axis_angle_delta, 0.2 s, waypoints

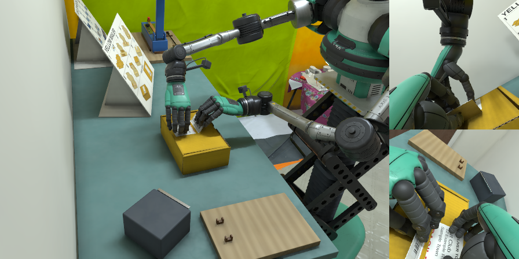R 616 -12 86, 1 2 -100, 11 99 3, 35, tips 11 22 124, 21 72 126, 4 72 125, -13 73 122, -27 75 109. L 556 -20 93, 77 -3 -64, -64 -7 -77, 0, tips 15 -40 124, 21 -53 125, 4 -53 124, -13 -54 121, -28 -51 109. Base. Camera 866 864 689, -26 -79 -56, -96 29 4

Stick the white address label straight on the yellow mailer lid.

right position: -1.6 -0.3 -0.6; rotation: 0.89 0.45 0.00 0.7; gripper: 3.6; thumb: 0.5 0.0 0.1; index: 0.0 0.0 0.0; middle: 0.0 0.0 0.0; ring: 0.0 0.0 0.0; little: 0.0 0.0 0.0
left position: 0.0 0.0 0.1; rotation: 0.50 -0.66 -0.56 0.1; thumb: 0.0 -0.4 -0.1; index: 0.0 0.2 0.0; middle: 0.0 0.1 0.0; ring: 0.0 0.0 0.0; little: 0.0 0.0 0.0
base: 0.0 0.0 0.0
